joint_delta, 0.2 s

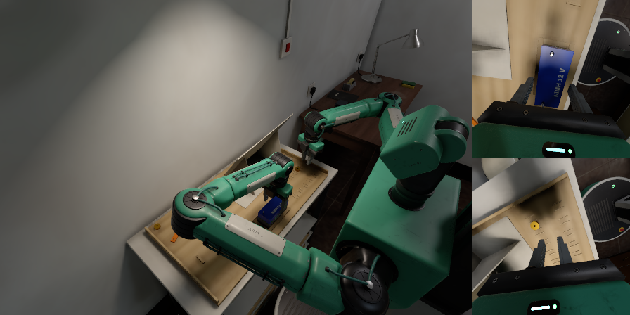R joints 102 71 -98 132 -85 89 -10, 418 -306 125, 1 0 -100, -95 31 0, 24. L joints 102 17 -101 119 96 -79 7, 410 -14 101, 1 0 -100, -100 6 -1, 69. Torso joints 526. Camera 137 567 882, 47 -59 -65, -79 -62 -1

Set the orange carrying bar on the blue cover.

R500499500500500500501500 L513529510493520486466464
